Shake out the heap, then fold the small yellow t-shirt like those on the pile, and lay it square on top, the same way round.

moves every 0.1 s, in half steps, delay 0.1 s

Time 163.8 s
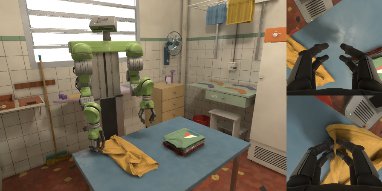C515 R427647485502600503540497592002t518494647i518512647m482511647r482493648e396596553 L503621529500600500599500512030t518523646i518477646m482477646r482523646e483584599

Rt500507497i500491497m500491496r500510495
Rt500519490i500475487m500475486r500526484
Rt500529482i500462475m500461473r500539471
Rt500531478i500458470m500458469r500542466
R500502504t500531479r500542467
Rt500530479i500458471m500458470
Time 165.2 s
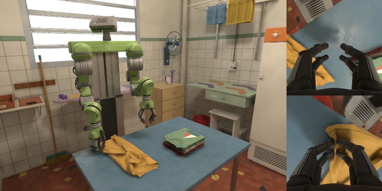C515 R428647487502600503540497592000t518496647i518512646m482510646r482494647e396596554 L503621529500600500599500512030t518523646i518477646m482477646r482523646e483584599

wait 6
R502496505497502503500
R504490506494504504500
R506484507490508507500
R508478508488508508500
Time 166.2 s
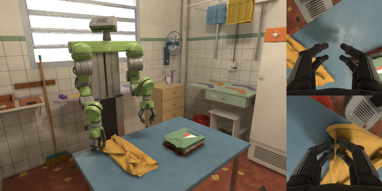C515 R429646487500600500542500591000t518496647i518512646m482510646r482494647e395596556 L503621529500600500599500512030t518523646i518477646m482477646r482523646e483584599

R509476510486508507500
R510476513486510507500
R511478516488512508500
R512480516488514508500
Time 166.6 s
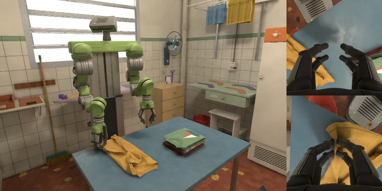C515 R430642489494599490548511587000t518496647i518512646m482510646r482494647e393594558 L503621529500600500599500512030t518523646i518477646m482477646r482523646e483584599

R513484521488516508500
R514484522490518509500
R514488524490518509500
R514492524490516509500
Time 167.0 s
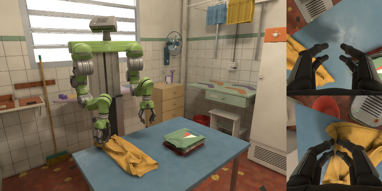C515 R433638493486598483556522580000t518496647i518512646m482510646r482494647e391593559 L503621529500600500599500512030t518523646i518477646m482477646r482523646e483584599

R516498524489516510500
R516502522489516510500
R515506520489516510500
R514508517491516511500
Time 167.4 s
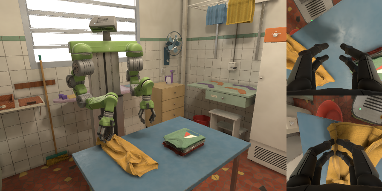C515 R436638497477595477563532571000t518496647i518512646m482510646r482494647e391591558 L503621529500600500599500512030t518523646i518477646m482477646r482523646e483584599

R513510515491516511500
R511512514490514509500
R510512513490510507500
R508512512490508507500
